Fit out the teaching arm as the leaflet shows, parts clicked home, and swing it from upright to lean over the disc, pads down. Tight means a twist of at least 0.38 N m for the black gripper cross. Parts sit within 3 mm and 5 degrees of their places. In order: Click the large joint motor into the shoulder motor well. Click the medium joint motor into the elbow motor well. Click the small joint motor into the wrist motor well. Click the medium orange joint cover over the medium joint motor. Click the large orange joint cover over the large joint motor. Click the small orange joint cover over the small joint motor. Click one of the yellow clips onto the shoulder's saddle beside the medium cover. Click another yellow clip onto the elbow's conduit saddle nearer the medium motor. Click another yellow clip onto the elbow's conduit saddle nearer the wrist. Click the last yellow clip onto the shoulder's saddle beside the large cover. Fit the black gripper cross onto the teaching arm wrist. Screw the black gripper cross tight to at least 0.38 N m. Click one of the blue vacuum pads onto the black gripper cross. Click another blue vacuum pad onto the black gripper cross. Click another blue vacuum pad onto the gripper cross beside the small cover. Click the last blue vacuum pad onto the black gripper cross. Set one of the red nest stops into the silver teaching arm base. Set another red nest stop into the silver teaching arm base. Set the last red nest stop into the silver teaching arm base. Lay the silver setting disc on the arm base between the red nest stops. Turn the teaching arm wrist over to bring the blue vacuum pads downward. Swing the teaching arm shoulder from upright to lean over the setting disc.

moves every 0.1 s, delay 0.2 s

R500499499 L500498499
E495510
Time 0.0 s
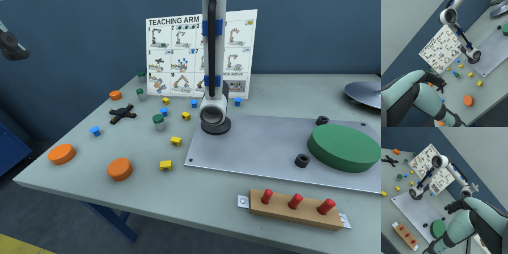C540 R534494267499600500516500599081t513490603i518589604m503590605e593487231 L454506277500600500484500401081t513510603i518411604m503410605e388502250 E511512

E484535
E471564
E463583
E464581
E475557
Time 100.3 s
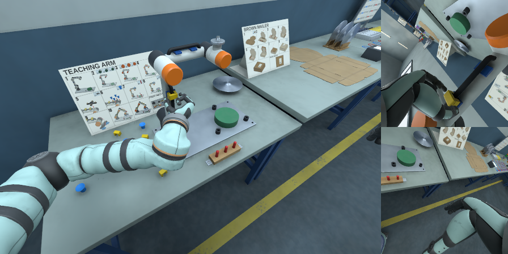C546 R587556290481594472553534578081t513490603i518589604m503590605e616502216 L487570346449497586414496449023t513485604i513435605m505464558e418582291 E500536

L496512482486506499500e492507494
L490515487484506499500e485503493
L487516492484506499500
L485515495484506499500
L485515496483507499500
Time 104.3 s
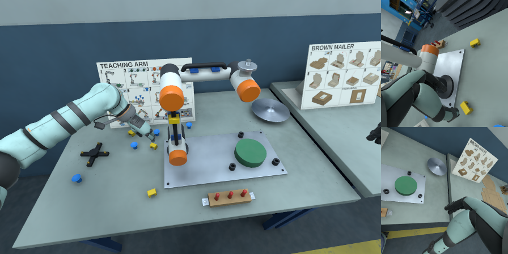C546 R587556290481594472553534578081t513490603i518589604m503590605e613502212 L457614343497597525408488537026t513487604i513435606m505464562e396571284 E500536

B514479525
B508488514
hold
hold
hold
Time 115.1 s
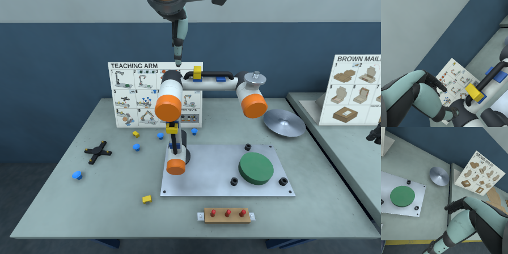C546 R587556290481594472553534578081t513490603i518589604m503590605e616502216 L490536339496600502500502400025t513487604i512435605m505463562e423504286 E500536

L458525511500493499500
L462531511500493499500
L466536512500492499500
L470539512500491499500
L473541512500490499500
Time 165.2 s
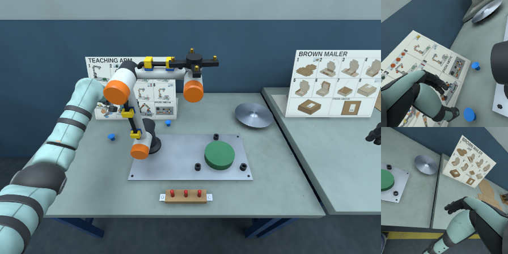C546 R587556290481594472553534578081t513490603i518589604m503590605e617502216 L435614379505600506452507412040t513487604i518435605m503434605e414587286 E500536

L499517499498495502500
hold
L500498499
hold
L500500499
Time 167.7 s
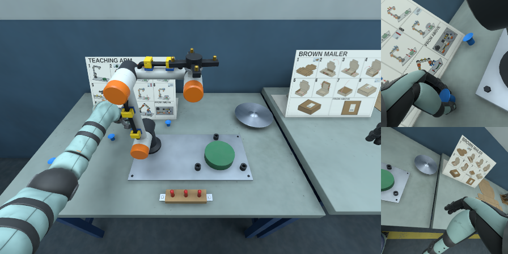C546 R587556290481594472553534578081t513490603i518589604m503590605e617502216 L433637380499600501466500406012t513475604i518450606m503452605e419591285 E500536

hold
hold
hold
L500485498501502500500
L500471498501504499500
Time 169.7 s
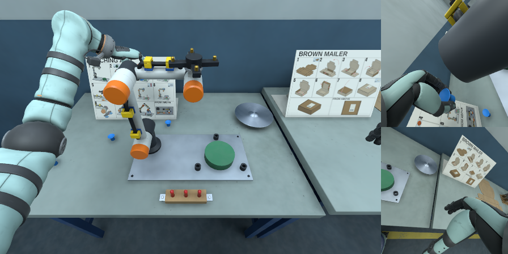C546 R587556290481594472553534578081t513490603i518589604m503590605e616502216 L458564374518598512415521452011t513475604i518450606m503453605e420563297 E500536

L531458485499503503500
L532460483499502503500
L534462481498500503500
L536466478498498504500i499508497m500502499
L537469476498498504500t501490497
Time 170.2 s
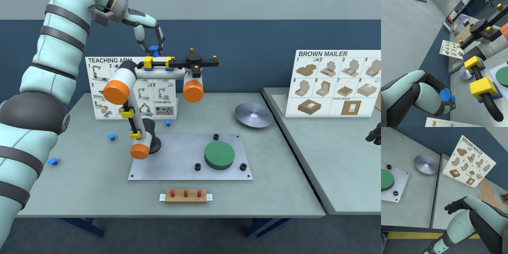C546 R587556290481594472553534578081t513490603i518589604m503590605e616502216 L475542367513599510411516457011t513475604i518450606m504452605e428548301 E500536

L538475474497497504500i500509497m500503499e523482500
L537482474497496504500t502489497i500509497e523486500
L531492477497497504500
L523499481498498502500
L511501489499499501500
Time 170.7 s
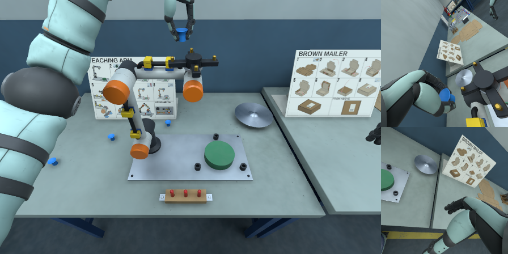C546 R587556290481594472553534578081t513490603i518589604m503590605e616502216 L494529355505600505413507451010t513474604i518450605m504453605e440537301 E500536

hold
hold
hold
L499498498
hold
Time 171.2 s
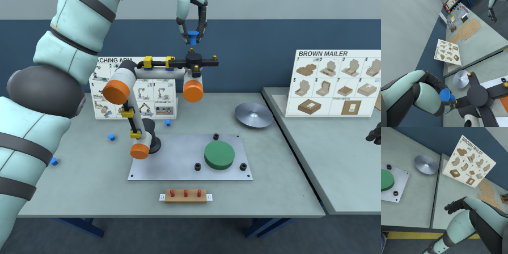C546 R587556290481594472553534578081t513490603i518589604m503590605e616502216 L501530350502600503414503450010t513474604i518450605m504453605e442536301 E500536

L498501498
L497505498500499499500
L497507498
L498508498
L499506498
hold
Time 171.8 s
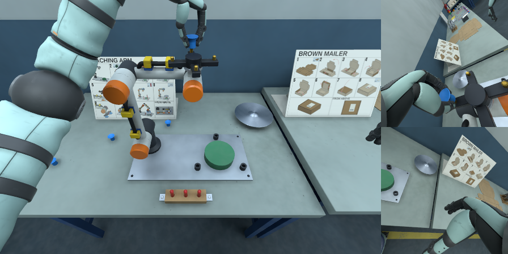C546 R587556290481594472553534578081t513490603i518589604m503590605e616502216 L500532350503600503414504449010t513474604i518450605m504453605e441539301 E500536

hold
hold
L499499498t501494499i499505499m500501500
Lt500499500i500499500m500501500
L499499499t500501500m500499500
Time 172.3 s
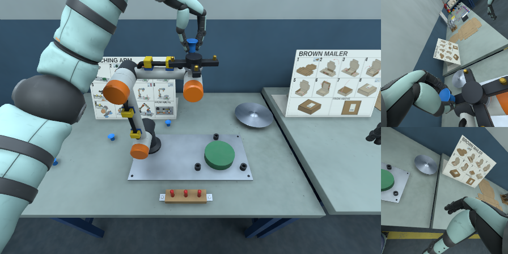C546 R587556290481594472553534578081t513490603i518589604m503590605e616502216 L501534350503600503414504449010t513474604i518450605m504453605e440540301 E500536

Lt500501500i500498500m500498500
L499499498t500502500i500498500m500497500
L499498498t500503500i500497500m500497500
L499490498500500501500t500508500i500491500m500488500
L499483498499500502500t500509500i500489500m500487500
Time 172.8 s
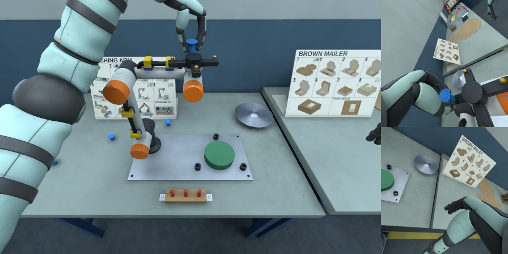C546 R587556290481594472553534578081t513490603i518589604m503590605e616502216 L501534350503600503414504449015t513477605i518448606m503451605e440541301 E500536

L500481498498500503500t500505500
L500482497498500503500t500493500i500506500m500505500
Lt500485500i500513500m500512500
Li500513500m500513500
Lt500494499i499504499m500502499
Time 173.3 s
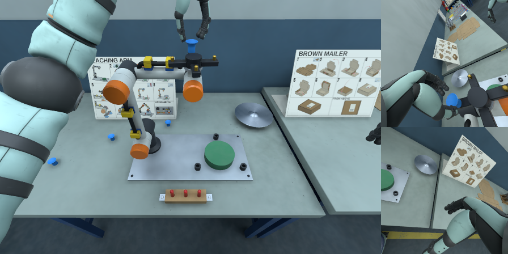C546 R587556290481594472553534578081t513490603i518589604m503590605e616502216 L501527349498600500414499449032t513483605i518439606m503439605e444532300 E500536

Li499504499m500502499
Lt500499499i500503499m500502499
Lt500494499i500506499m500504500
Lt501491497i500507498m500504499
Lt500501501i500499501m500499501
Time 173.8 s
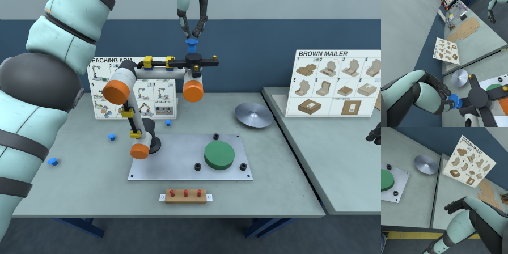C546 R587556290481594472553534578081t513490603i518589604m503590605e616502216 L501527349498600500414499449008t513471604i518451605m503450605e444531300 E500536

Lt500501500i500499500m500501500
L499500499t500503502i500496501m500499501
L499503499
L499507498t500501501
L498509498
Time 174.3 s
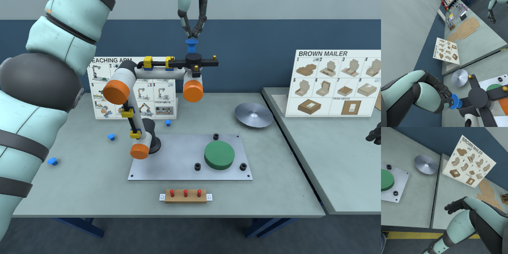C546 R587556290481594472553534578081t513490603i518589604m503590605e616502216 L501527349498600500414499449003t513468604i518454605m503452605e444532300 E500536

L498509499
L498509500t500501500
L498508500i500501500
Lt500502500
hold
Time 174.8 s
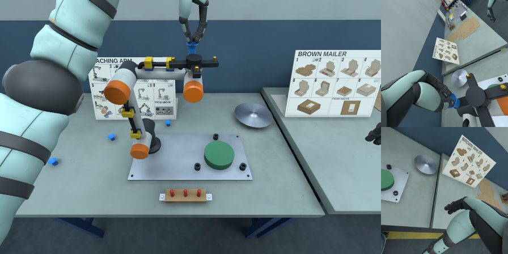C546 R587557290481594472553534578081t513490603i518589604m503590605e616502217 L501529350499600501414500449004t512468604i518451605m503452605e443534301 E500536

L496505500t500502501
L496495500t500503501
L495485500t501506501i500498500m500497501
L489481501500499500500t500510500i500492500m500491500
L479486502500497500500t500513500i500486500m500486500
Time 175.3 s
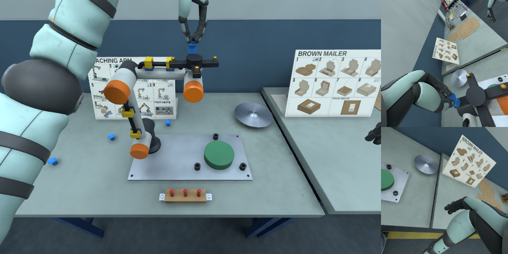C546 R587556290481594472553534578081t513490603i518589604m503590605e616502217 L501529350499600501414499449006t512470605i518452605m503452605e443533301 E500536

L465494504500494500500t500513500i500485500m500486500
L454502508501492500500i500490500m500491500
L449507511500492500500e471514499
L448510511500491500500e472514499
L450514510500490500500e470516497
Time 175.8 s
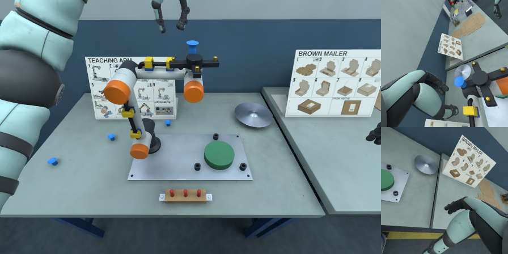C546 R587556290481594472553534578081t513490603i518589604m503590605e616502216 L486524353499600501419499442037t513485605i518436606m503436606e434531300 E500536

L451517509500490500500e471518496
L452521508500489500500e472520495
L454525508500489500500e474522494
L457529507500489500500e476525492
L461534506500489500500
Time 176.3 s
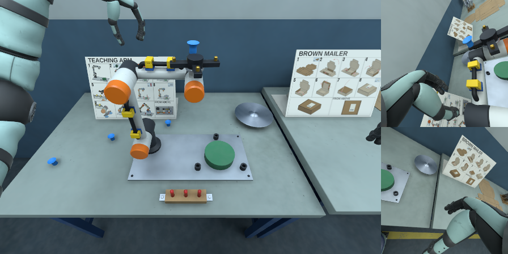C546 R587556290481594472553534578081t513490603i518589604m503590605e616502216 L459534358499600501431500427040t513487605i518434605m503435606e417541297 E500536

L465538505500488500500
L468540504500488501500
L471542503500489501500
L475545501500489500500
L477547500500488500500e489535485
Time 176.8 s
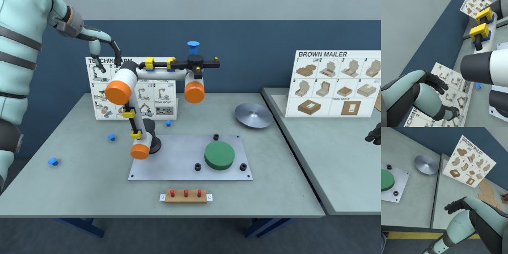C546 R587557290481594472553534578081t513490603i518589604m503590605e617502216 L438554363499600501449500414040t513487605i518434605m503435606e404557291 E500536

L478547500500488500500e492534485
L479547499500489500500e493531484
L479547499500489500500
L480548498500489500500
L480548498500490500500
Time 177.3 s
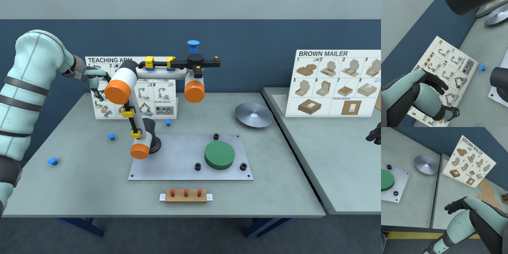C546 R587556290481594472553534578081t513490603i518589604m503590605e617502216 L425581363499600500469500405040t513487605i518434605m503435606e397575282 E500536

L481547499500490500500
L482548499501490500500
L483548499501491500500
L486546499500492500500
L491541498500493500500
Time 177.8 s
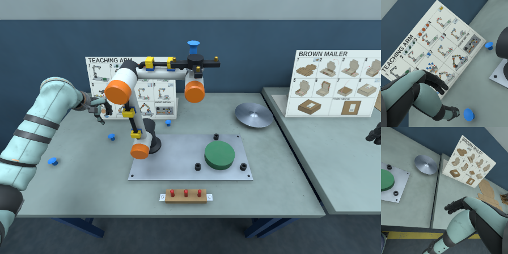C546 R587556290481594472553534578081t513490603i518589604m503590605e617502216 L414609363500600500489500401040t513487605i518434605m503435606e395589272 E500536

L495532498501495501500
L498517499501497501500
L499504499500499500500
hold
hold
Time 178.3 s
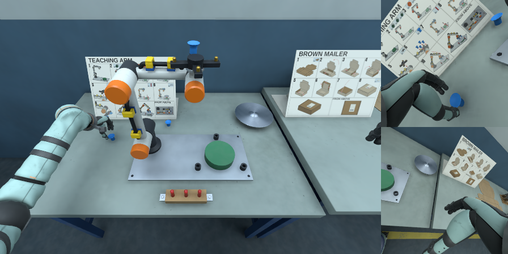C546 R587556290481594472553534578081t513490603i518589604m503590605e617502216 L409629363499600501500501400040t513487605i518434605m503435606e397596267 E500536

hold
hold
hold
L501498500
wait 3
L500507499
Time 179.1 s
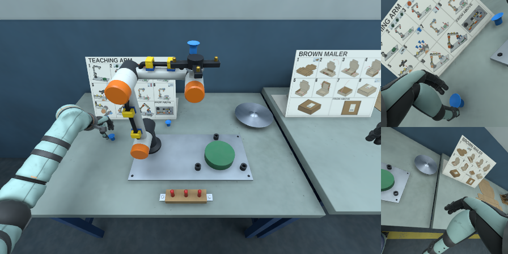C546 R587556290481594472553534578081t513490603i518589604m503590605e617502216 L409628363500600500500500400040t513487605i518434605m503435606e398596268 E500536

L500516499
L500517499500500501500
L500514499t500494500i500503500m500503500
L500508499t500492500i500509500m500509500
L500502499i500505500m500506500
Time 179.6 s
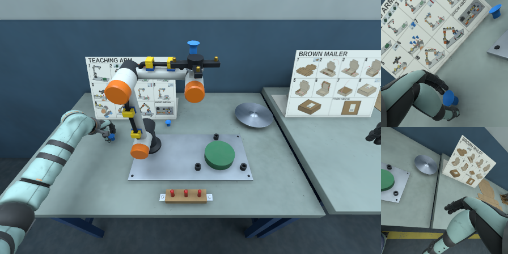C546 R587556290481594472553534578081t513490603i518589604m503590605e617502216 L409635363499600500500500400040t513487605i518434605m503435606e399598267 E500536

L500500499t500494500i500506500m500506500
L500500499t500494500i500506500m500506500
L500500499t500495500m500506500
Lt500494500i500506500m500506500
Lt500494500i500506500m500506500
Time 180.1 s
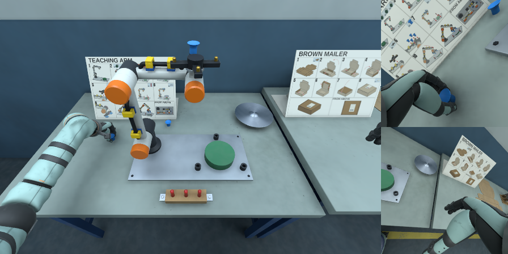C546 R587556290481594472553534578081t513490603i518589604m503590605e617502216 L409637363499600500500500400019t513476605i518444606m503445606e400598267 E500536

Lm500506500
Lt500499499i500501499m500506499
Lt500495499i500505499m500502499
Lt500490497i500507498
Lt501486496i499510497m500502498
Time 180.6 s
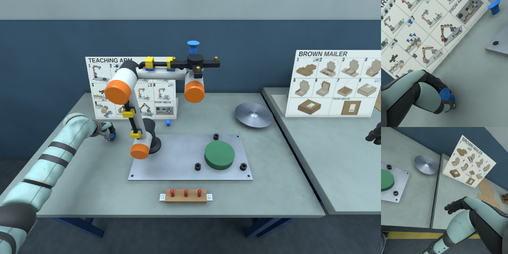C546 R587556290481594472553534578081t513490603i518589604m503590605e617502216 L409637363499600500500500400012t513474605i518447606m503452606e400598267 E500536

L500496499t501488497i499509498
L501486499
L502473498500501500500i500509497m501503499
L506461496500502500500
L510453494500502500500t502487496i499509497
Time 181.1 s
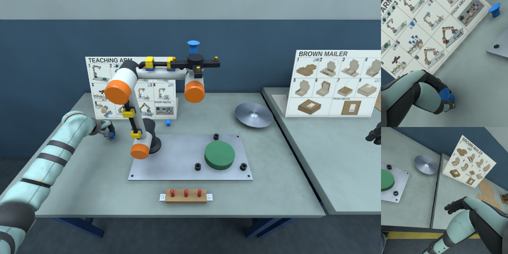C546 R587556290481594472553534578081t513490603i518589604m503590605e617502216 L410634363499600500500500400010t512473605i518448607m503452605e399598267 E500536

L514450492500503500500t502486496i499510497m500504499
L516449490500503500500t502485495m500504498
L517450490500503500500e499487510
L518450489500504499500
L518449489500504499500t502486496
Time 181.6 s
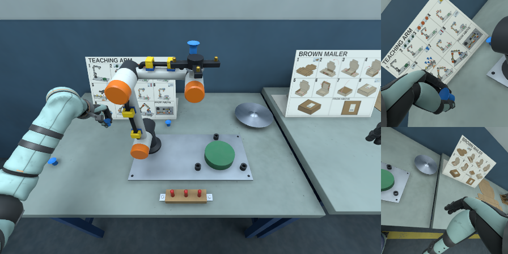C546 R587556290481594472553534578081t513490603i518589604m503590605e617502216 L416608359499600501495501400010t512472605i519448606m503452605e395592270 E500536

L517449490500504500500
L517449490500504500500
L517448490500504500500
L517448490500504500500
L517449490501504499500e504469516
